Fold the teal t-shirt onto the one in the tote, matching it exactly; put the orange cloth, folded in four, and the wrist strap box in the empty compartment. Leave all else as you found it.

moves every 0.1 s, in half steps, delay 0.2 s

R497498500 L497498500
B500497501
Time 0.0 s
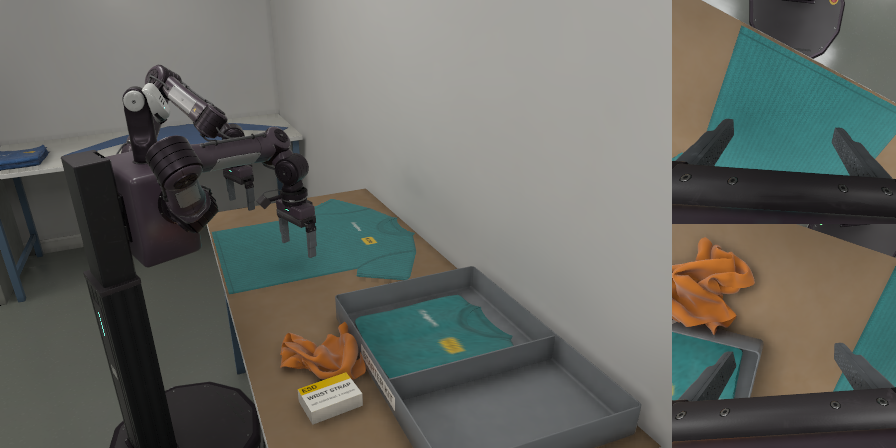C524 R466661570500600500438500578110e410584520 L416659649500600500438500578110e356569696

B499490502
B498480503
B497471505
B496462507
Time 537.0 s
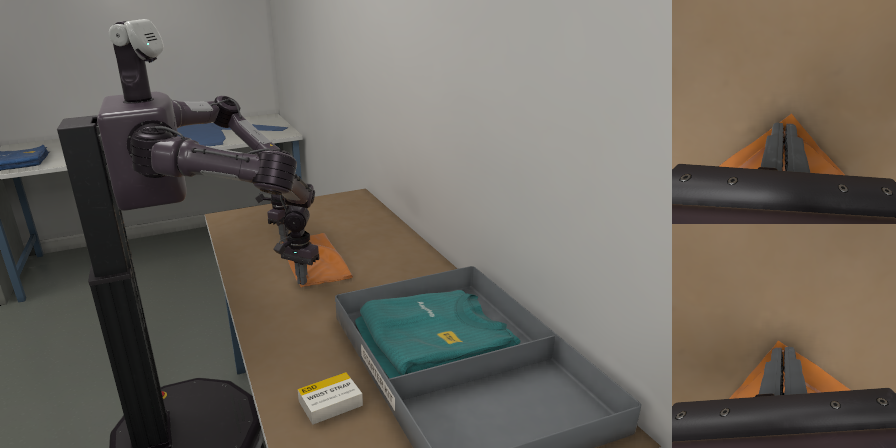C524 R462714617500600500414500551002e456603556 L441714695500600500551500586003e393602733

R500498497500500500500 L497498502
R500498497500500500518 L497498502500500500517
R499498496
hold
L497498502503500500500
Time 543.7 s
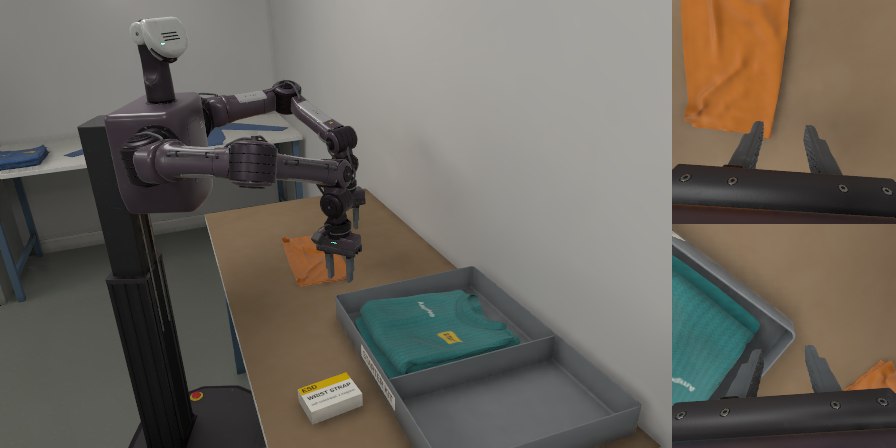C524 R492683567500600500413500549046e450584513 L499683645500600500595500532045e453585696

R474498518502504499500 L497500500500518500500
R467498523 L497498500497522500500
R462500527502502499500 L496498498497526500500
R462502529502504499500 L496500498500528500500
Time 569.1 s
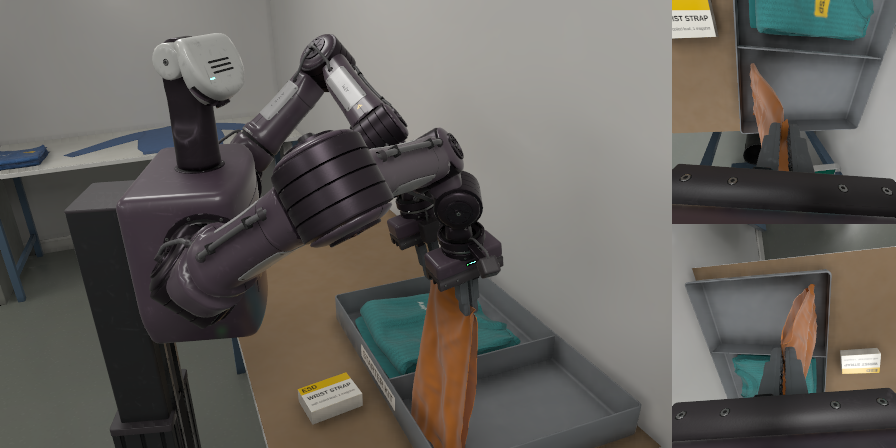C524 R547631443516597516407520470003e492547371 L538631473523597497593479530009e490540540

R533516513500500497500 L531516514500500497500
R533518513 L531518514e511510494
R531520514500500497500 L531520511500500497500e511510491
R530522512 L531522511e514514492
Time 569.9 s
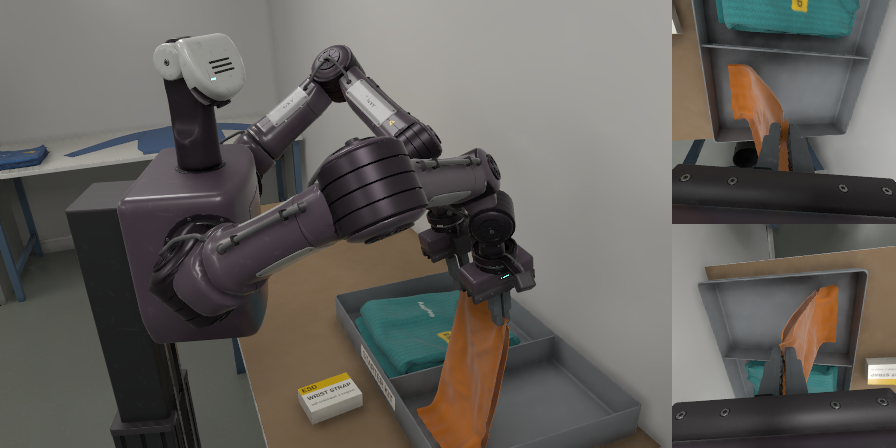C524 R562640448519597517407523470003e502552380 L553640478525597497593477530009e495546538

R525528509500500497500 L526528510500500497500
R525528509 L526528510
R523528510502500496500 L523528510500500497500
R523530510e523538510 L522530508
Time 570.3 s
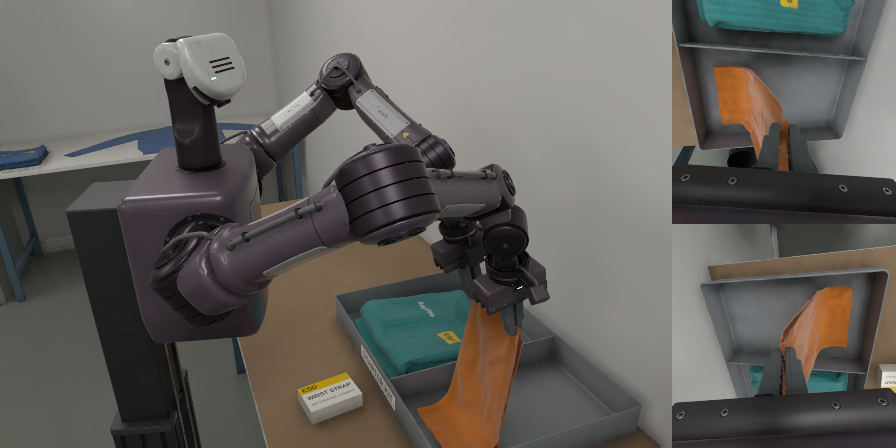C524 R569647450520597517408524470003e506554384 L559647480526596498592476530009e499550537

R523532507500500497500e524540512 L521532507500500497500
R523532507500500497500 L523530507
R522530508 L523530507500500497500
R520530510500500497500 L522532508500500497500
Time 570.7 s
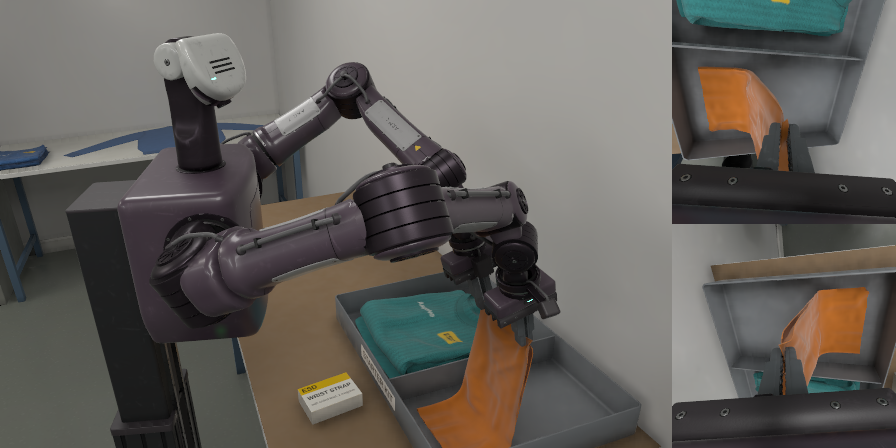C524 R575654452521596518408526470003e510561387 L565654481528596498592474529009e502554536

R523530510 L521532511500500497500e518538501
R523530510500500497500 L523530510500500497500e518540501
R522530508500500497500 L523530510500500497500
R522530508502500496500 L523530510500500497500
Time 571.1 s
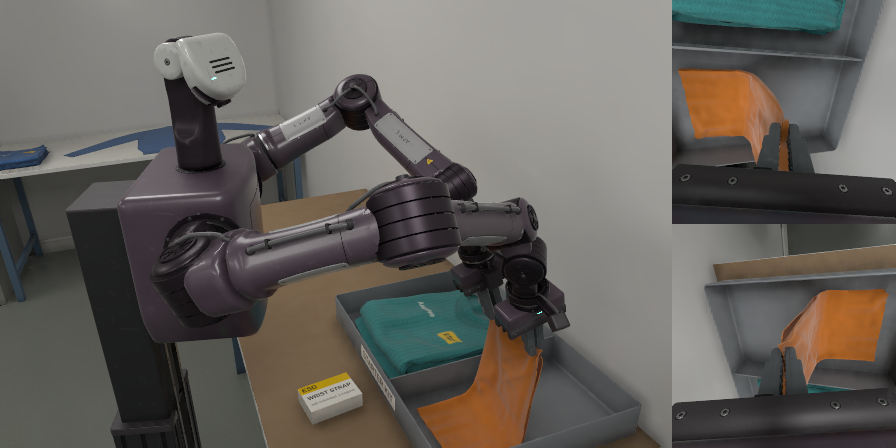C524 R580661454523596518408527471003e514566391 L571661483529596498592473529009e505560535

R522530508e516540521 L522530508500500497500
R523530507500500497500e516542523 L522530508500500497500
R523530507 L525528509e515544496
R522528508500500497500 L523528510500500497500
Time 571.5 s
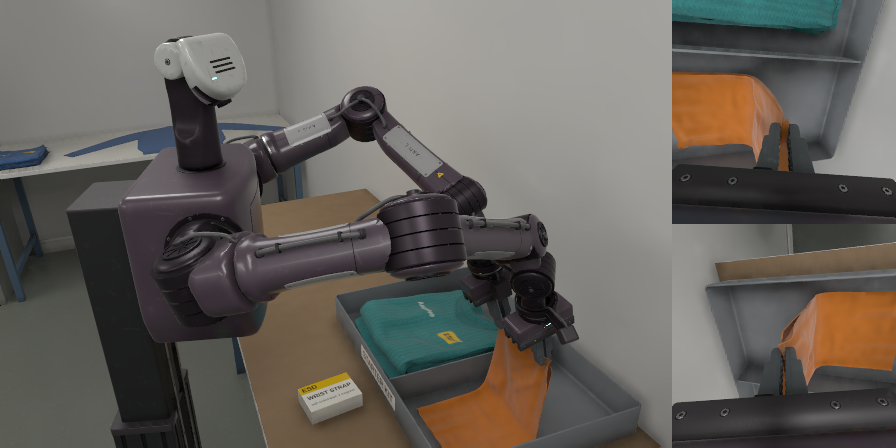C524 R586669456524595519409529471003e517572395 L576669485530595499591471529009e508566534

R520526510 L519528511
R516522508 L515522506
R511514504 L511514504500500497500
R504510502500500497500 L507508502
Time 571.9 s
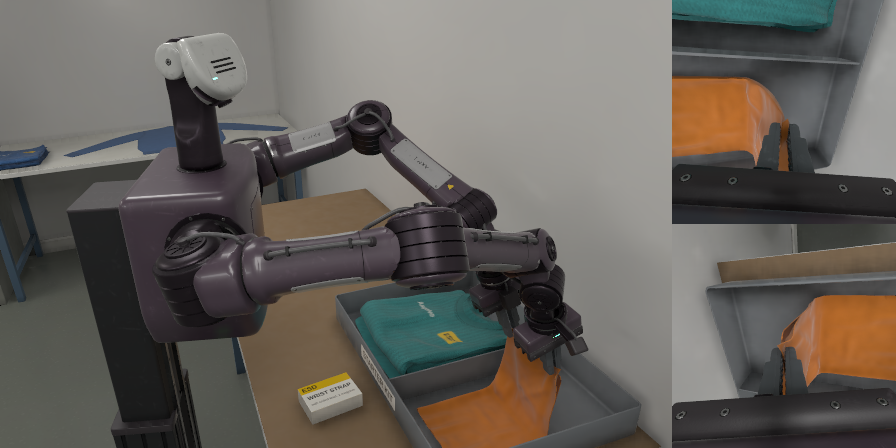C524 R591675457525595519409530471003e519578399 L582675487532595499591470529009e510573533

R500504500 L501504502e505518496
hold
hold
hold
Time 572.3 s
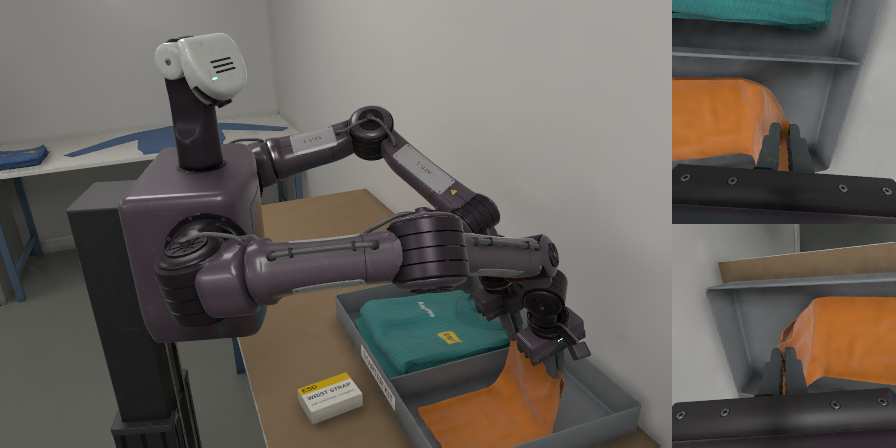C524 R593677458526595519410531471003e519580401 L584677487532595499591469529009e511576533

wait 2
L497498500
hold
L497498500
hold
L497498500
R496498498
R489498496500500503500 L490498497500500503500
R482498494499500506500 L481498495499500506500
R475498491498500507500 L473498491498500507500
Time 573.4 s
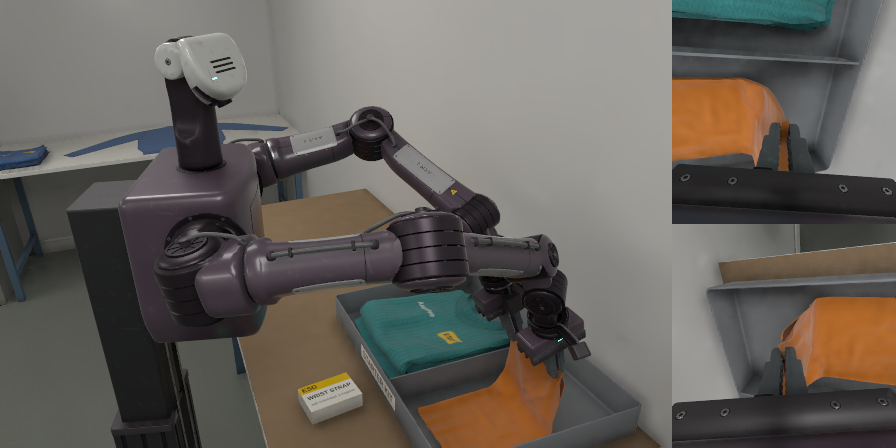C524 R593677458526595519410531471003e519580401 L584677487533595499590469529009e511576533

R467500487496500508500 L467500490496500508500
R459500486496500511500 L460500488496498511500
R453500486497498512500 L452500484497498512500
R452500484495498514500 L449502484498500514500
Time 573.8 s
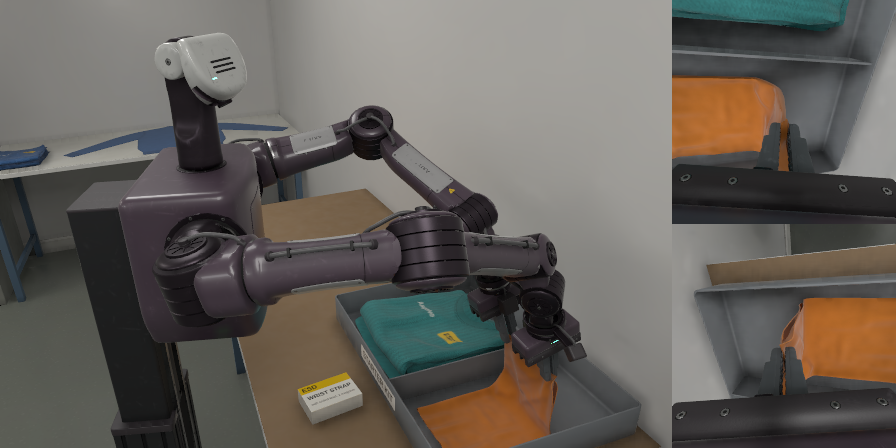C524 R588678456521596518408526470003e519579400 L579677485528596498592474530009e511576534

R452502484495500514500 L451504485495500514500
R452508487495500514500 L452508487495500514500
R451512485497500512500 L453512486497500512500e502506496
R452516484497500512500 L453516486496500511500e502506496
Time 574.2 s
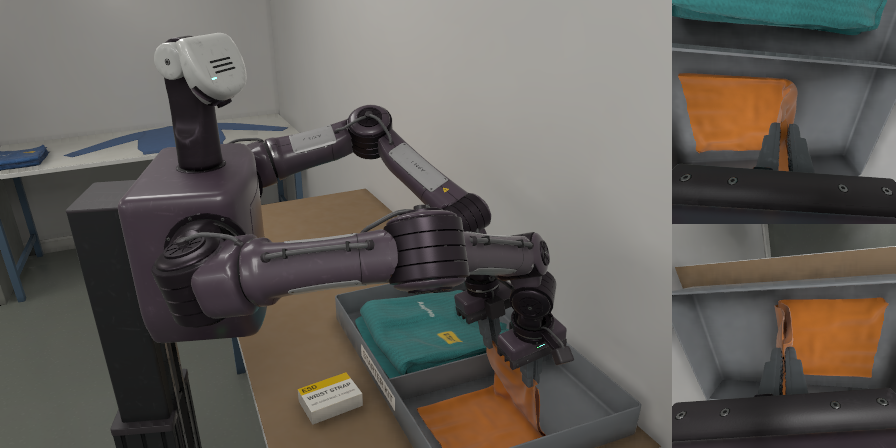C524 R578678452512598515406516469003e518578396 L568678482518598495594484531009e511576535

R455520484494500512500 L453518486496500511500
R456522486494500512500 L455522487495500514500
R459522489497500512500e503510508 L460524488495500514500
R461526489497500512500e503510508 L461526489496500511500
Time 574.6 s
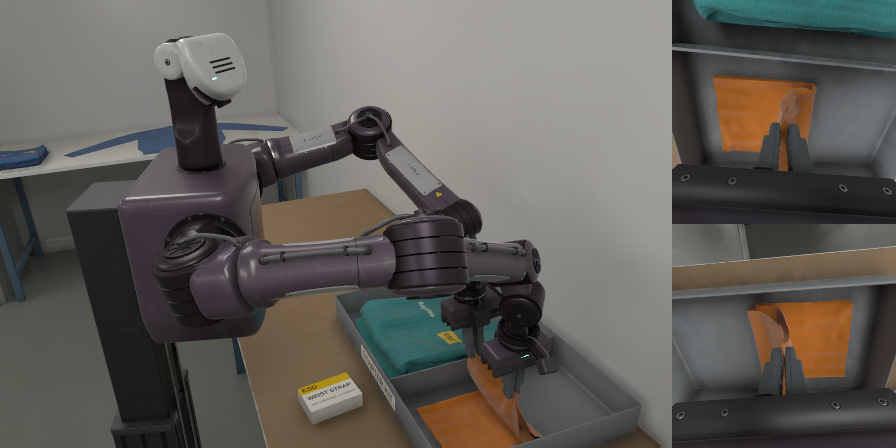C524 R568682449502599512405506469003e518578394 L559682478509599492595494531009e511577536

R463528488496500511500 L463528488496500511500
R463530488496500511500 L464532490496500511500
R466532489496500511500e505536504 L467532490496500511500
R471532492496500511500e506538508 L471530492496500511500
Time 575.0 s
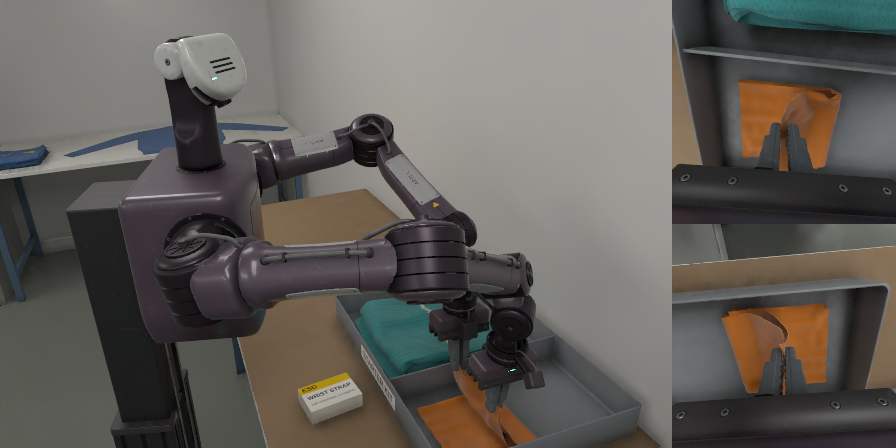C524 R560688446493599509405496469003e518580394 L550688476500599489595504532008e511582536

R477528493497500510500 L477528493497500510500
R484520495498500507500 L482522496498500507500
R488514497498500504500 L486516498
R492508499
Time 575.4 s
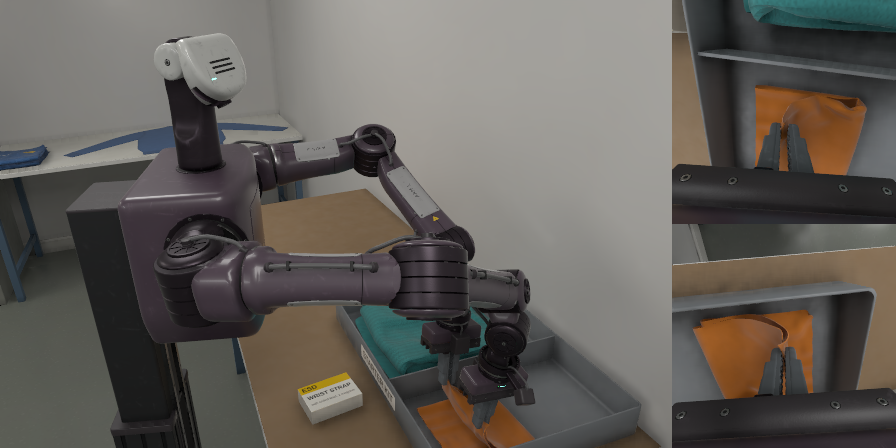C524 R554695444485599507406488469003e519586394 L544695474492599486594512531008e512587536

hold
hold
hold
R496500501 L496502501500500503500
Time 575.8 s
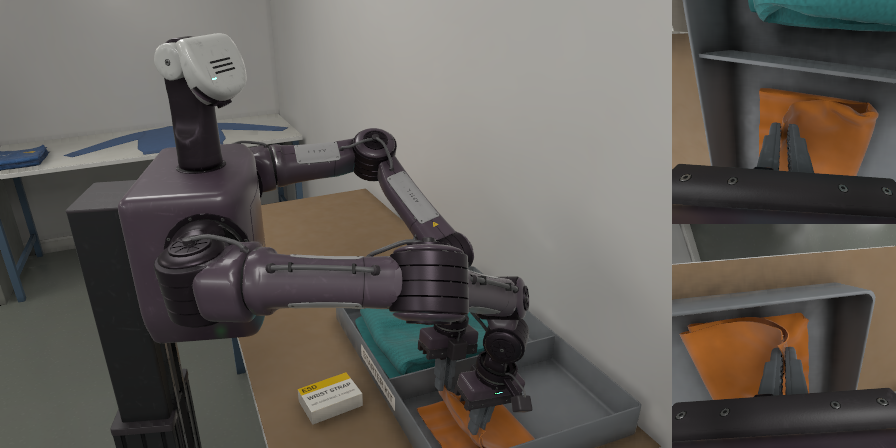C524 R553697444483598506406486469003e519588395 L543697473490599486594514531008e512589536

R493504498498500501500 L494506499
R490510497498500504500 L490512497500500503500
R488514497 L489514499500500503500
R485518497498498504500 L486518498498500504500
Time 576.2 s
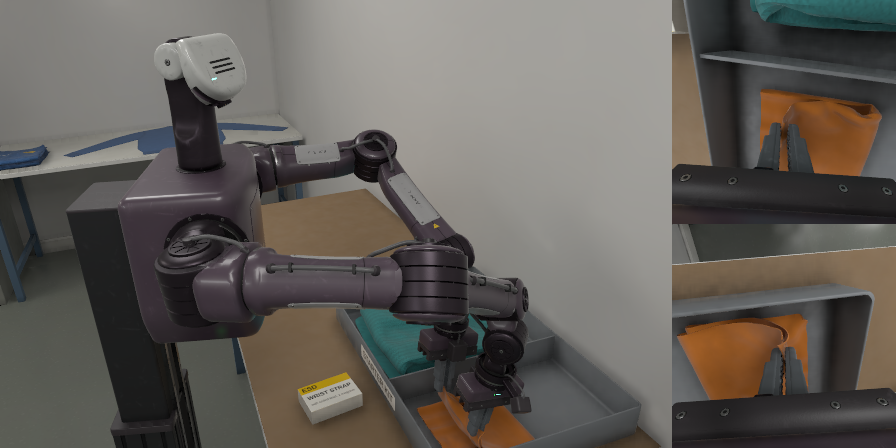C524 R552698444482598505406485469003e519588395 L542698473489598486594515531008e512589535

R484520495496498505500 L485520497496500505500
R485520497498500507500 L484522495496500505500
R485520497499500506500 L484522495498500504500
R484522495498500504500e496528505 L482522496498500504500
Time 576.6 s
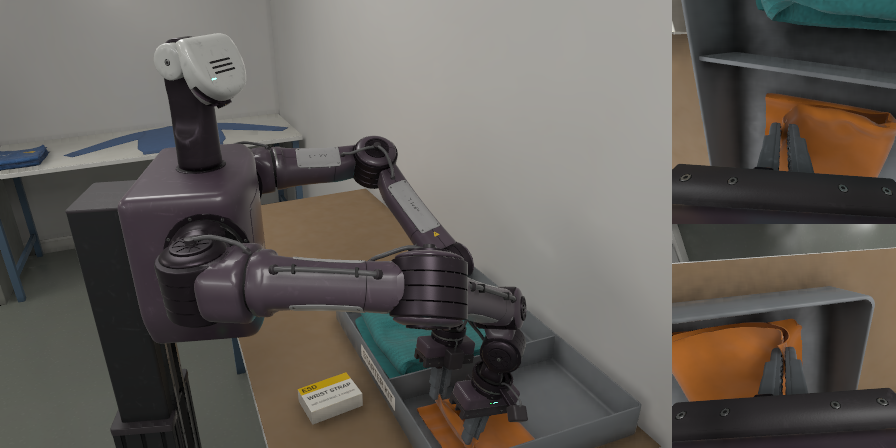C524 R549703443479598503407481469003e519591396 L540703472485598484593519531008e512593535

R484522495e500530503 L484520495498500504500
R485518497500500503500e499522506 L486518495500500503500
R488514497500500503500 L488516497500500503500
R490512497500500503500 L490512500
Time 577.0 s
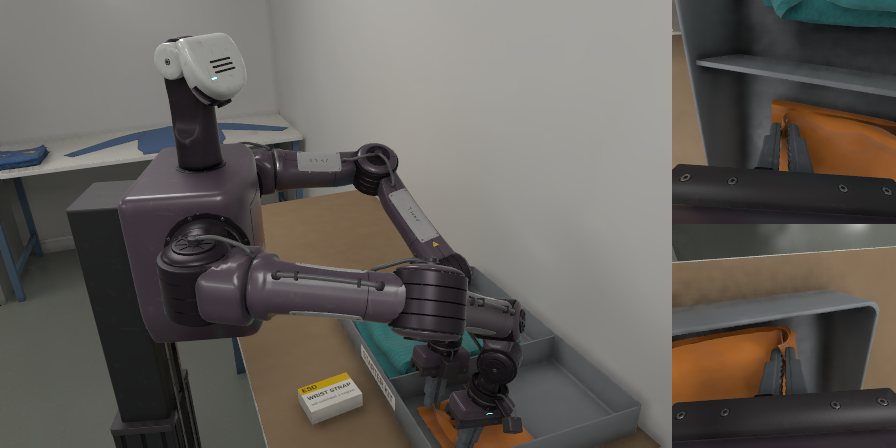C524 R546708442476597503408478469003e519596397 L537708471482597483592523531008e512596534

R493508498498500501500 L493506501498500501500
L494502499
L497500500
hold
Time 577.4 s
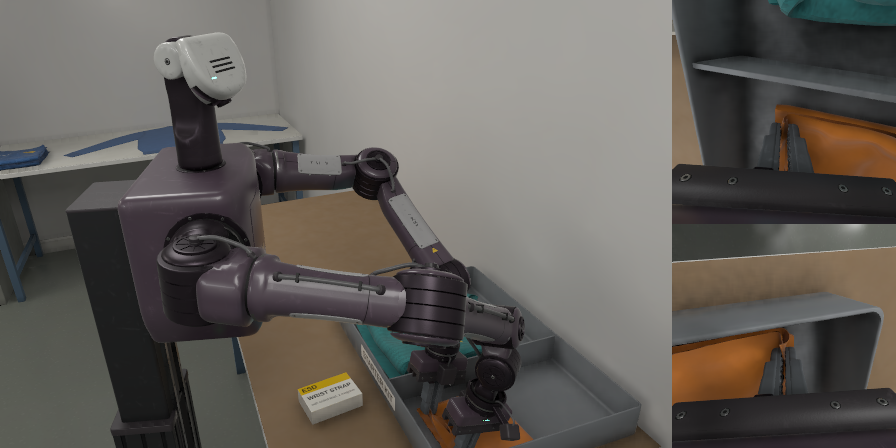C524 R545710441474597502408476469003e519598397 L535710471480596482592524531008e512599533

hold
R494500505500500500513 L495498504500500500508
R491500507500500500519 L493500508500500500514
R491500505 L492500506
R491500502 L491500502
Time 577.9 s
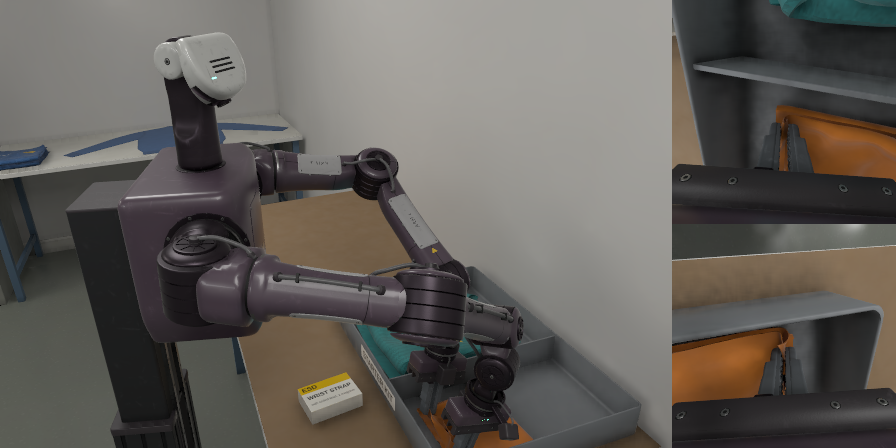C524 R545710442474597502408476469003e519598397 L535710471480596482592525531008e512599533

R489500499 L490498497
R486498495 L486498495
R485498494 L484498495
R485498494 L484498495502500499497
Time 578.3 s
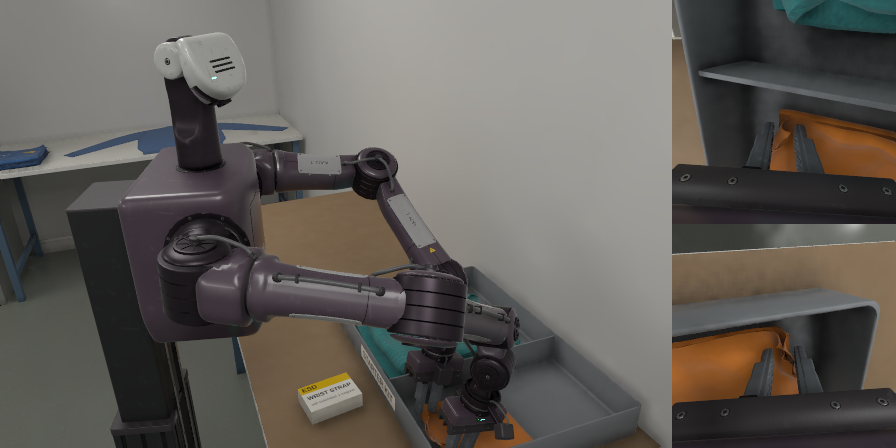C524 R543711442474597502408476469022e519598397 L533711471480596482592525531022e512599534

R484496495 L485498497502500499496e502498493
R485494497500500500497 L485496497500500500500e500496497
R488490497 L488490497e500494500
R492482499 L492482499
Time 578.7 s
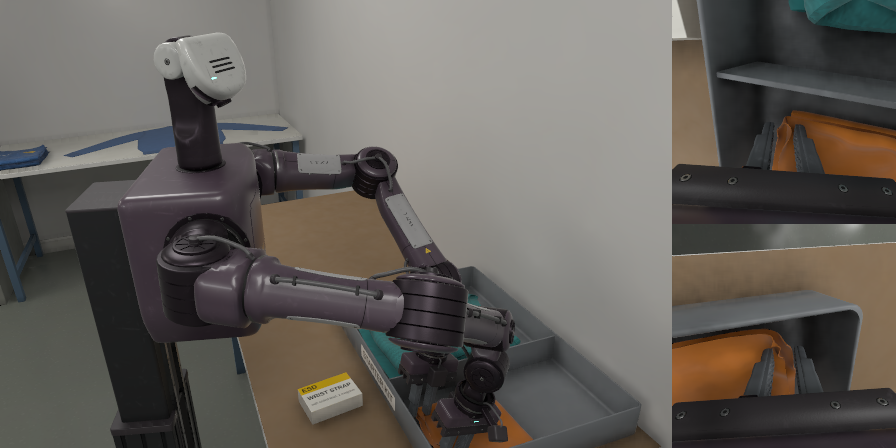C524 R540710441474597502408476469022e519598394 L530710470481597483592524531018e512599534

R498468501 L498468501
R504452502 L505452504
R511436504 L512436506
R515430506 L515430506500500500503
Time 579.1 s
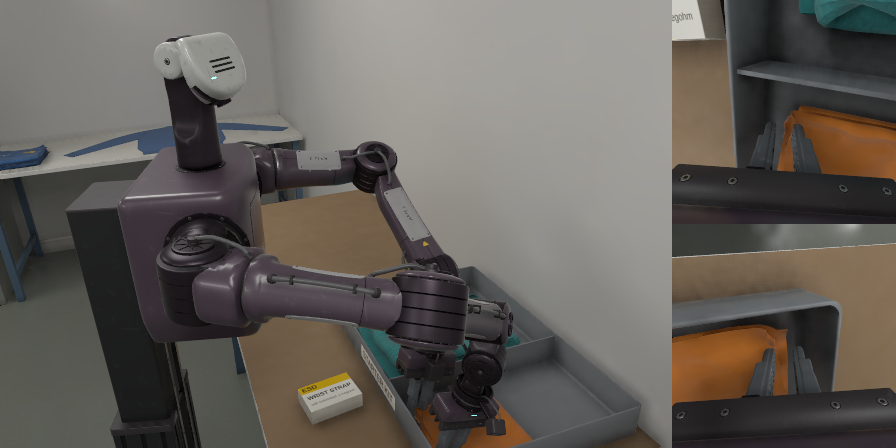C524 R539705440474597502408476469019e518595392 L529705470481597483592524531018e512596536

R509454505 L509456505
L500484503
hold
hold
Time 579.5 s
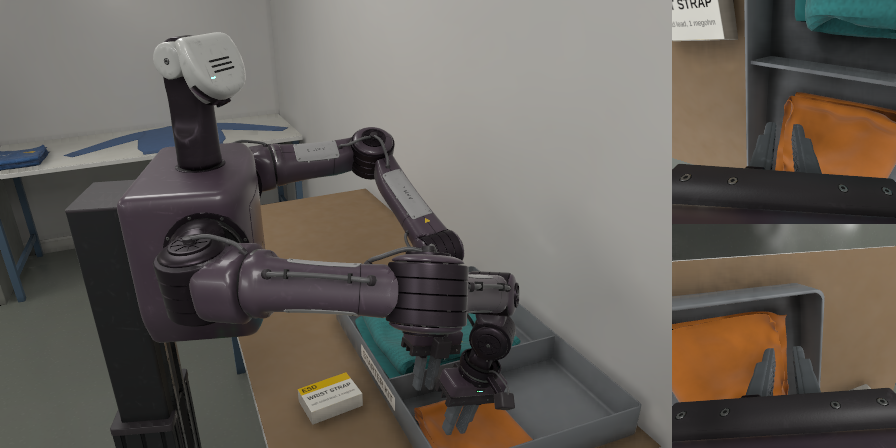C524 R542694441474597502408476469019e518588390 L532694471481597483592524531018e512589539

hold
L497500500
hold
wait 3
L498500501
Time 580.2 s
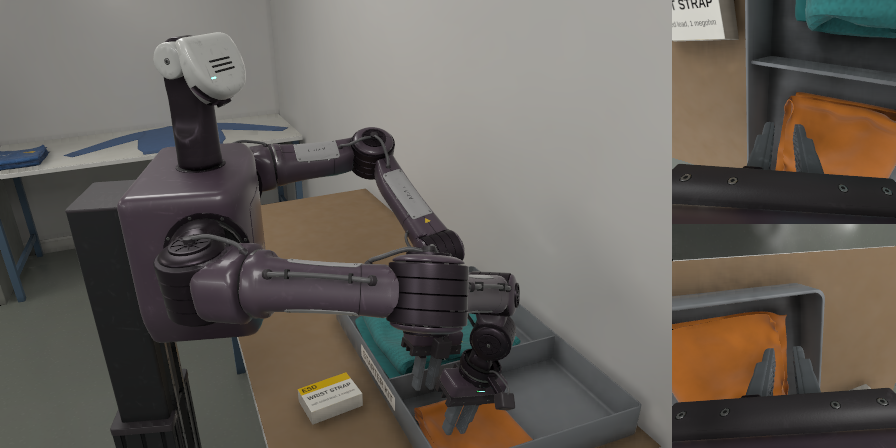C524 R542694441474597502408476469019e518589390 L532694471481597483592524531021e512589539

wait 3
R512468503501500492516 L508470517504500492514e496472505
R526440508502500483531e493460485 L517440532509500485530
R530428509502500480500e492454486 L521428537509500483500
R526434508502498480500e491462489 L519434534509502483500
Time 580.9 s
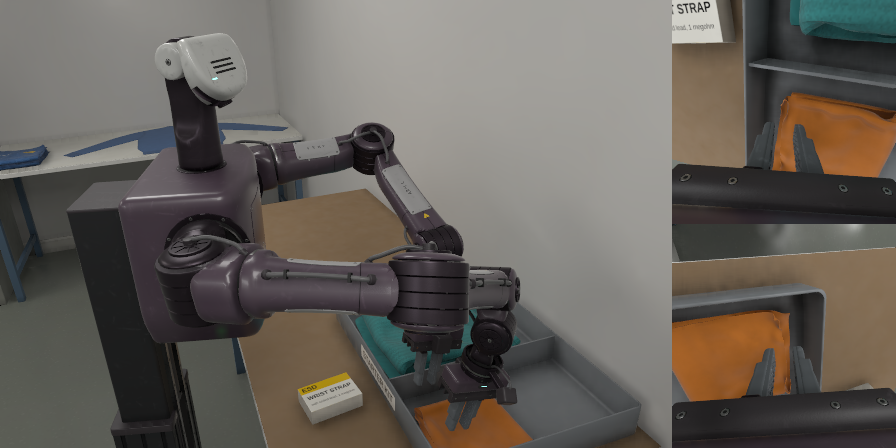C524 R544690442478598503407480469019e518587389 L534690473485598485593520531021e511586539

R516460505500500487500 L512460521507502489500
R506488501 L503488508503500498500
R500500500500500500500
hold
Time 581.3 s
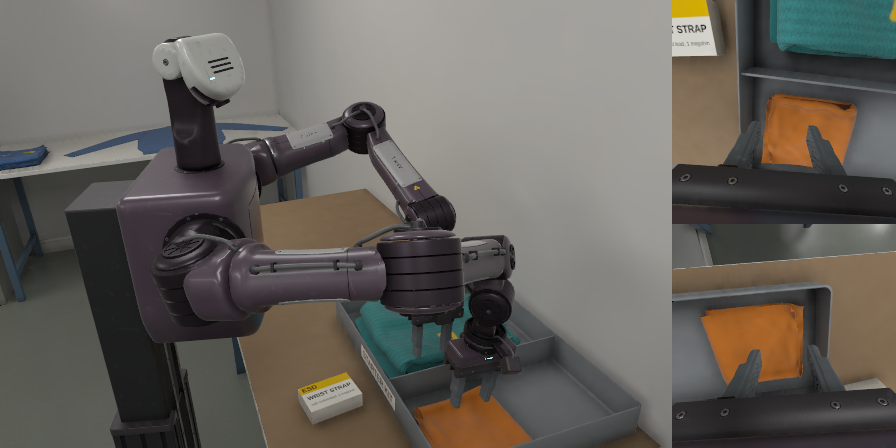C524 R549679443490599504405491469050e516579386 L537679479494599490595509532051e509576544

hold
hold
hold
hold
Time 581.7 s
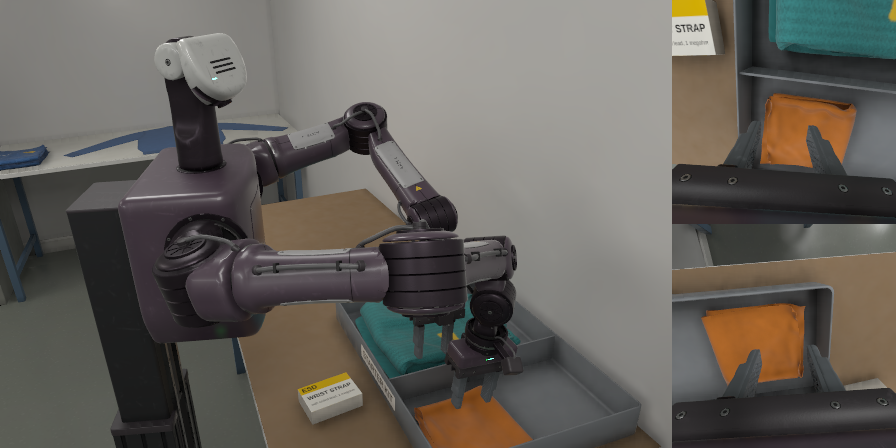C524 R549679443489599504406491468050e516579386 L538679479494599491594509532051e509576543

L498498501
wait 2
R492498503502496499500 L493498508
R485498507503490500505 L492496516
R479498509503486500500 L490492526502502499500
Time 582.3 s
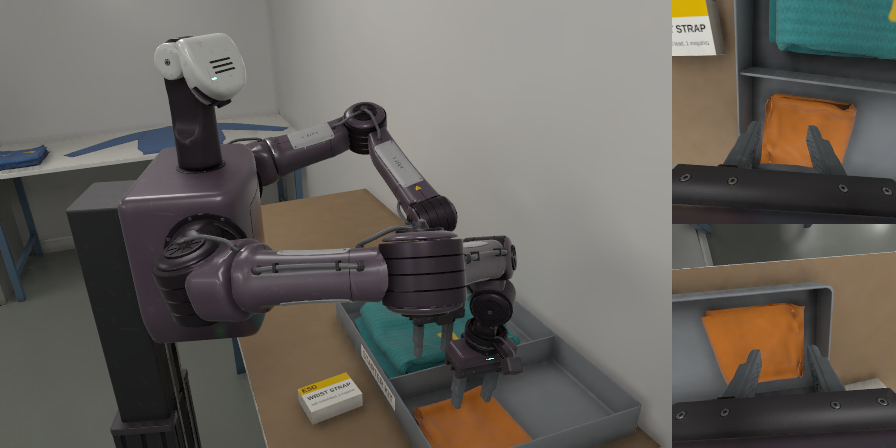C524 R549679443489599504406491468050e516579386 L538679479494599491594509532051e509576543

R474498512503482500510 L486492534503502498500
R468498515503478500500 L482490542503504498500
R462498517504476499515 L480488546503504498500
R461498518504474499500 L480488546503502498500
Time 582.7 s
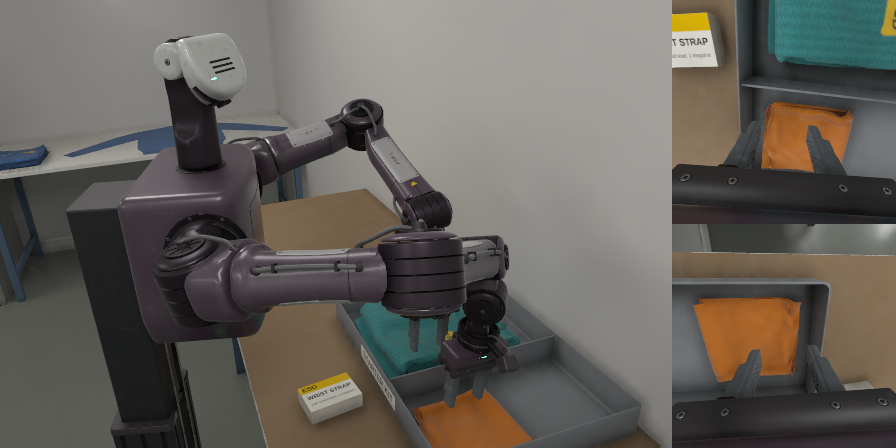C524 R546679445489599505409492459050e515578385 L536678484495600492595508531051e507575548

R462498519506472501505 L479490544503504498500
R463498521506472501500 L480490546e479486529
R462500519506474501505 L480490546504502499500
R462500519504474502500 L480488543503504498500
